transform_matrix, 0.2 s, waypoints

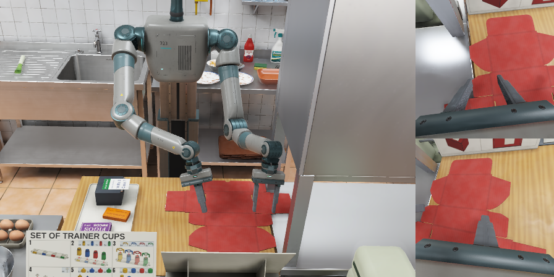R 711 143 61, 39 25 -89, 0 -96 -27, 0. L 722 393 76, 33 -7 -94, 0 -100 7, 70. Base. Camera 2089 95 1264, -85 3 -53, 2 100 3
right matrix: 0.923 0.004 0.386 0.711 -0.103 -0.962 0.255 0.143 0.372 -0.275 -0.887 0.061; gripper: 0.000
left matrix: 0.945 -0.002 0.328 0.722 0.022 -0.997 -0.071 0.393 0.327 0.074 -0.942 0.076; gripper: 0.070
base: 0.000 0.000 0.000

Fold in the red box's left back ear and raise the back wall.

right matrix: 0.963 -0.009 0.268 0.695 -0.098 -0.942 0.322 0.199 0.250 -0.337 -0.908 0.044
left matrix: 0.982 -0.010 0.189 0.710 0.003 -0.998 -0.065 0.411 0.189 0.064 -0.980 0.042
base: 0.000 0.000 0.001
